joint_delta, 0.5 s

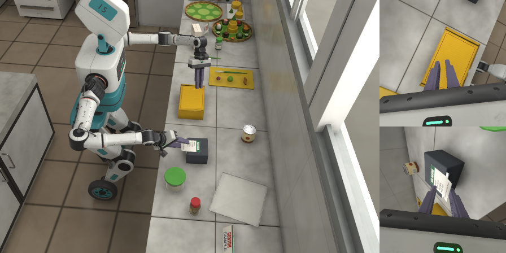R joints 121 91 -128 107 -68 37 -100, 520 -368 95, 63 45 -63, -69 -3 -72, 36. L joints 84 17 -60 65 86 -95 -11, 581 44 142, 4 -38 -92, -84 -52 18, 15. Torso joints 272. Base. Camera 547 -1502 1434, 0 69 -73, 100 5 5

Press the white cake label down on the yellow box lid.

R499499499498502499498464 L538473501424508451138506 B500500500
